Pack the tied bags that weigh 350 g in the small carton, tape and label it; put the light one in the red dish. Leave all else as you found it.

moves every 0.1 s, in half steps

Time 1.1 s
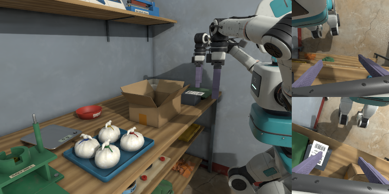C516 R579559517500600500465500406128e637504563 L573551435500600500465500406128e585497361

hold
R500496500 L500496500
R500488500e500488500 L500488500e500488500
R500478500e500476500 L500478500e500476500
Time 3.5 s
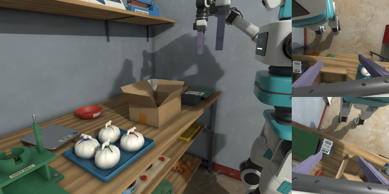C516 R579513517500600500465500406128e637459562 L573504435500600500465500406128e585451362

R500484500e499478503 L500486500e499478498
Re500492500
hold
hold
hold
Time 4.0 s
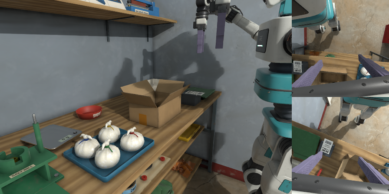C516 R579512517500600500465500406128e637456563 L573504435500600500465500406128e585449361

B501500502
L500498500 B505500509
B511500521
R496502500 B518501534
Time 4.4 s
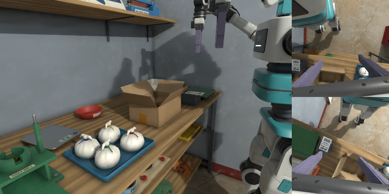C516 R573511515500600500469500405128e632456563 L571503432500600500469500405128e586448360

B524501545
R497500497 B529501554
L499500498 B533502562
B536502568
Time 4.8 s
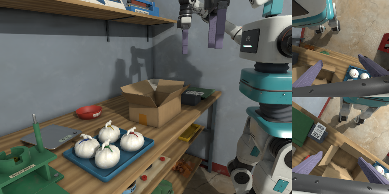C516 R549511501500600500486500401128e601456559 L562503419500600500486500401128e589449351

B538502572
B539503574
B539503574
R499500498 B538503572
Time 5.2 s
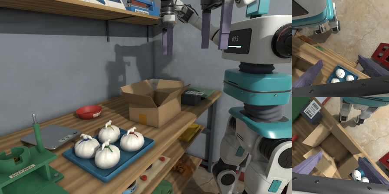C516 R524511477500600500509500400128e561456546 L555503400500600500509500400128e597449341

B535502568
B532502561
B528502553
B523501544
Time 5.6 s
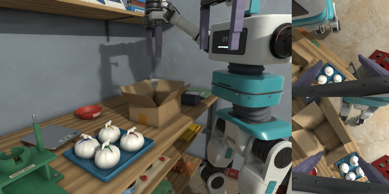C516 R507512454500600500527500404128e531456527 L552503385500600500527500404128e605449333

B517500533
R503498503 B511500521
hold
R501498504 L501500502 B500500497
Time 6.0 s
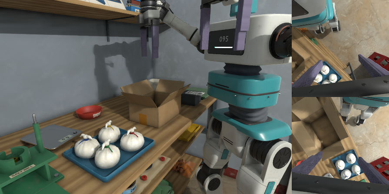C516 R504512447500600500532500405128e520456520 L552503380500600500532500405128e608449331

B500500488
B500500479
L496500501 B500500470
B501500461
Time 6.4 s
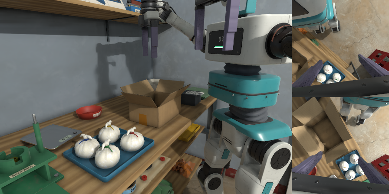C516 R504511455500600500526500403128e525456526 L548503384500600500526500404128e601448332

R501500502 B501500453
B500500446
B500500440
R501500502 B500500434
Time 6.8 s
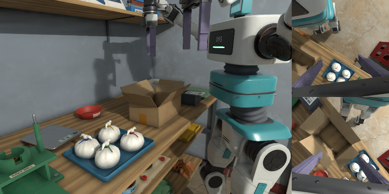C516 R507511476500600500507500400128e539456539 L537503398500600500508500400128e581448336

R501500502 B500500430
L499500503 B500500426
B501500423
B501500421
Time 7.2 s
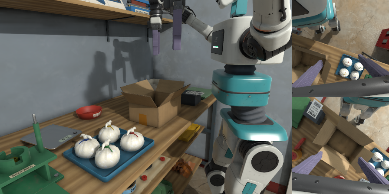C516 R514511497500600500487500401128e561456554 L527503415500600500487500401128e556448347

B500500421
B500500421
B500500423
B500500426
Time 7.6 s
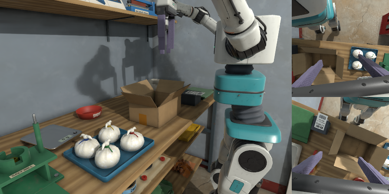C516 R530511522500600500461500408128e588456564 L521503440500600500461500408128e532448364

B500500429
B500500434
B500500440
L499500498 B501500446
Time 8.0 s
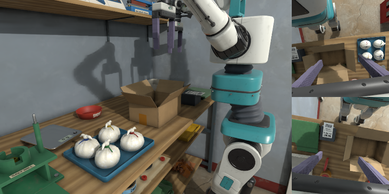C516 R545511536500600500445500417128e612456567 L521503457500600500445500416128e516448383

B501500453
B500500461
B500500469
R499500498 B500500478
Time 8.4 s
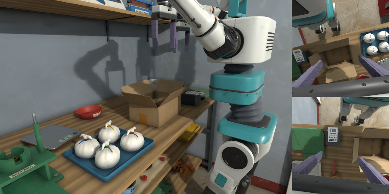C516 R557511545500600500434500425128e627456567 L522503469500600500434500425128e508448396

R497500499 L499500498 B500500488
R497500499
hold
hold
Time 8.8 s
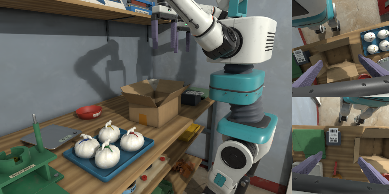C516 R558511545500600500433500426128e629456566 L522503470500600500433500425128e507448397

hold
R505506502500516500500 L485522478504514500493
R510510505500532500500 L468542454509528501487
R511512502500536500500 L462550444511532502500
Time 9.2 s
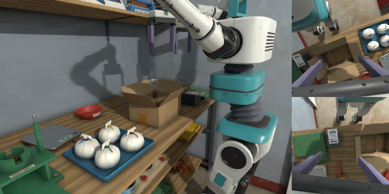C516 R559513546500600500425500434128e630456566 L519508465500600504426502433128e504455390

R511512502500536500500 L465550445511532502480
R515512505500538500500 L466548449511532502500
R515512505500538500500e516494498 L464548449511532502494
R512512504500536500500e516492498 L465548447509532501500
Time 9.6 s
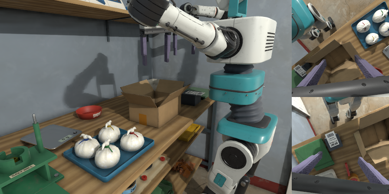C516 R562516547500600500408500462128e634455567 L510520452501599515410507457102e503475373

R512512504500536500500e513496500 L465548445509532501494
R512512504500536500500e513498501 L465548447510532503500
R512514504500536500500e513498500 L465548447510532503493
R512512504500536500500 L465548447510532503500
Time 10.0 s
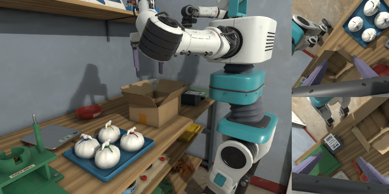C516 R564518547500600500401500486128e637455567 L503530441504598521403509478089e509496359

R512512504500536500500 L465548447511532502493
R513512506500536500500 L465548447511532502500
R513512506500536500500 L468548448510532503494
R512512504500536500500 L468548448510532503500e547540476
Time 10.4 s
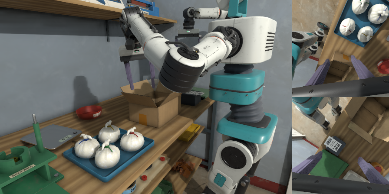C516 R567521549500600500402500518128e640455567 L495542428510595530401509507076e520513351

R512512504500536500500 L465548447510532503493e546520475
R512512504500536500500 L467548444510532505500e541506478
R512512504500536500500 L467548444510534505494e532504484
R513514506500536500500 L465548447510532503500
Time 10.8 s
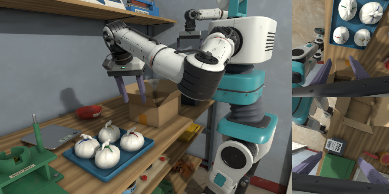C516 R570524549500600500411500545128e643454567 L488553415517592534406505532063e529516346

R513514506500536500500e514494497 L467548446510532503493
R512512504500536500500e513494495 L467548446512532504500e509494495
R513510501500536500500e512496498 L471544449510530503500e502486493
R512512504500536500500e512498498 L482526468505518502500
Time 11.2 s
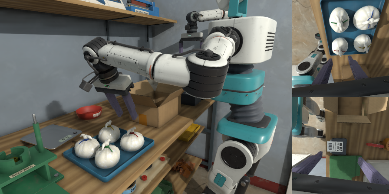C516 R573527550500600501427500568128e646453567 L481563404524590537415501553056e531515345

R513512506500536500500e512498498 L494508489
R515512505500536500500e512498498 L500500500499502503500
R513512506500538500500e512498498
R512512504500538500500e511506502 L498500501
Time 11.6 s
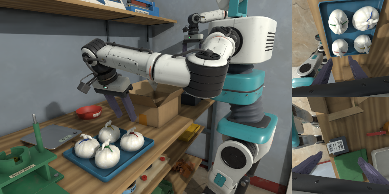C516 R576530552500600500450500587128e649453566 L481563404524590537416500554056e531515345

R512514504500536500500e510518511
R512514504500536500500
R512512504498536501500
R512512504500536500500
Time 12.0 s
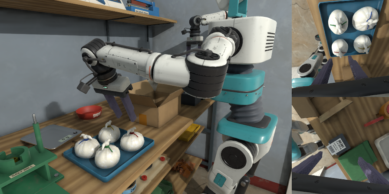C516 R579533553500600500476500597128e651456568 L481563404524590537416500554056e531515345

R512512504500536500500e510518511
R512512504500536500500e511520513
R513512506500536500500e510512505
R514512503500536500500e512518508
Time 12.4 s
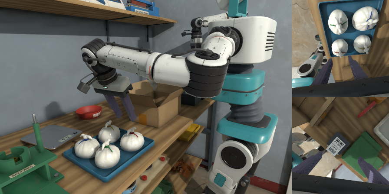C516 R581535554500600500505500600128e654459569 L481563404524590537416500554056e531515345

R514512503500536500500e512522510
R513514506500536500500e510512505
R512514504500536500500
R512512504500536500500e511516507
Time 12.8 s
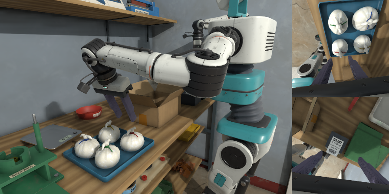C516 R584538554500600500532500595128e657462571 L481563404524590537416500554056e531515345

R512512504500536500500e512522508
R512512504500536500500
R512510504500534500500
R507506502500520500500
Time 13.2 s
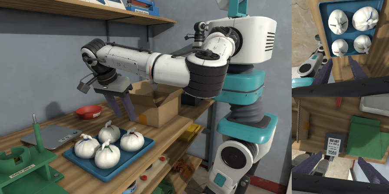C516 R587541555500600500554500584128e660465572 L481563404524590537416500554056e531515345

hold
hold
L509530514500508500500
R500500500 L518558525500514500500
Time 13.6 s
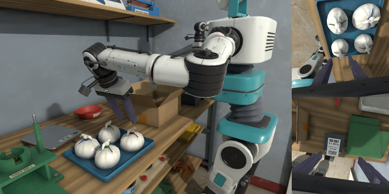C516 R587541555500600500556500583128e660465572 L482568406525590536418500558056e531515345

L518560525500512500500
L514552520500506500500
L513546519500502500500
L513540517e499508503
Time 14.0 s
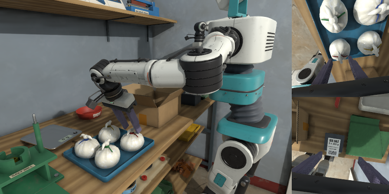C516 R587541555500600500556500583128e660465572 L486579410527590534421501561056e530513346

L508524510e503510501
Le504502499
hold
L500500500500500500460
L500500500500500500460
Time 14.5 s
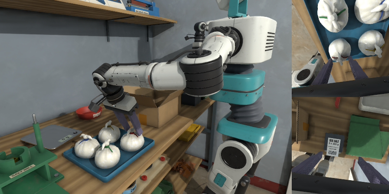C516 R587541555500600500556500583128e660465572 L486581411527590534421500561056e530514346

L500500500500500500460
hold
hold
L500500500500500500467
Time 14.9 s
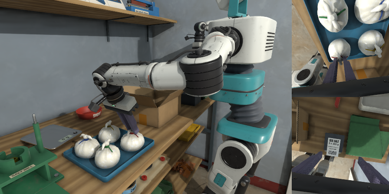C516 R587541555500600500556500583128e660465572 L486581411527590535421500561020e530514346

hold
hold
hold
hold
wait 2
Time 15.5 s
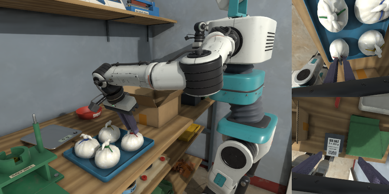C516 R587541555500600500556500583128e660465572 L486581411527590535421500561017e530514346

L499486498
L499470498500496500500
L499448503500482500500
L497430503500468500500
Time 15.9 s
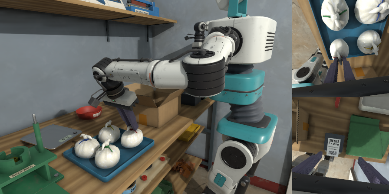C516 R587541555500600500556500583128e660465572 L486575411525590536417500556017e532515345

L489426504500464500500e519516495
L479434506502464499500e506510500
L461442510502464499500e489496504
L450450514500464500500
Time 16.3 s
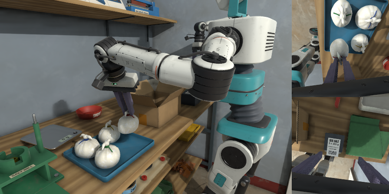C516 R587541555500600500556500583128e660465572 L481561412514590542405500530017e533516344

L440462518500464500500
L437478519500462500500
L434488518501462502500
L434492518501464502500
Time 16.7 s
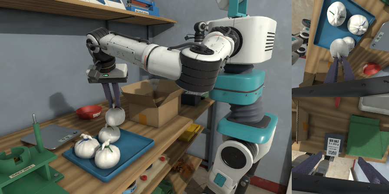C516 R587541555500600500556500583128e660465572 L467555416501590544400500502017e527512346

L432496519500464500500
L430498517500462500500e466486519
L428498518501462502500
L428496518501464502500
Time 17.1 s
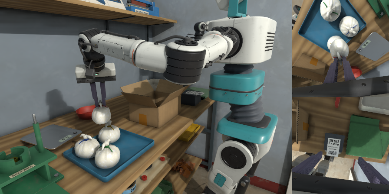C516 R587541555500600500556500583128e660465572 L451555420489590543404501474017e520508350

L430500517498464501500
L430504517498462501500
L430506517501462502500
L430508517501464502500
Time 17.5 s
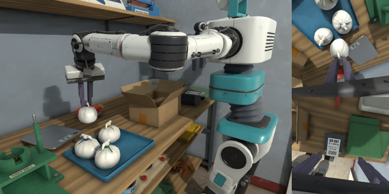C516 R587541555500600500556500583128e660465572 L435556424477590537415500447017e512501356

L430510517500464500500
L430512517500462500500
L430514517499462503500
L432516517499464503500
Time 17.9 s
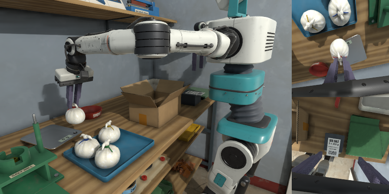C516 R587541555500600501556500583128e660465572 L419559428468590529434500425017e503495366

L432516517500464500500e461472561
L432516517500462500500
L432512517499462503500
L435516513498464501500
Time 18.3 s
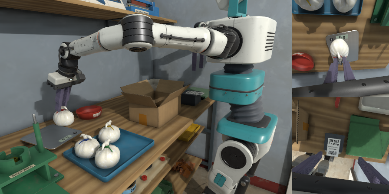C516 R587541555500600501556500583128e660465572 L404563432461590519458500409017e494491381

L439516514500464500500
L443518513501464502500
L449528512499470503500
L457540510498478501500
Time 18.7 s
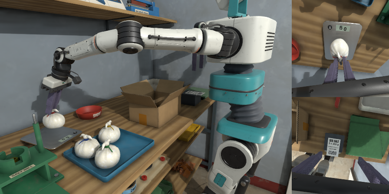C516 R587541555500600501556500583128e660465572 L391568435457590508482500402017e488494400

L474546505498488501500
L492546501498496501540
L501528497
L501508497
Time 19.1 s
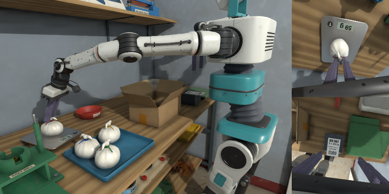C516 R587541555500600501556500583128e660465572 L388578436457590505488500401017e486501409

L501500497500500500500
hold
L502500499500500500500
hold
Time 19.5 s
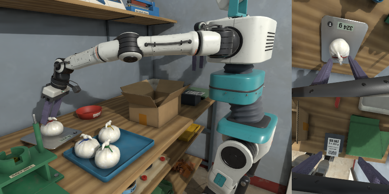C516 R587541555500600500556500583128e660465572 L388578436457590505488500401056e487500408

hold
hold
hold
L500500500500500500460
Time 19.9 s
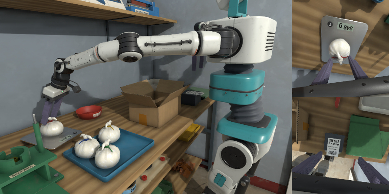C516 R587541555500600500556500583128e660465572 L388578436457590505488500401057e487500408

L500500500500500500460
L500500500500500500460
hold
hold
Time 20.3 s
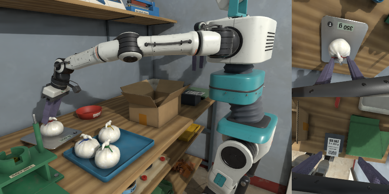C516 R587541555500600500556500583128e660465572 L388578436457590505488500401034e487500408

L500500500500500500466
hold
hold
hold
